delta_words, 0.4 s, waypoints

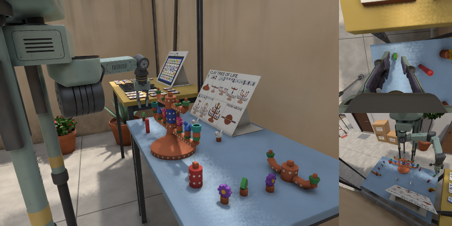R -169 299 1208, -7 96 27, 97 0 25, 29. Base. Camera 408, -1 29 96, 100 5 0

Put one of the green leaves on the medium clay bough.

R left 1 down 66 away 1 tipaway 1 B500500500
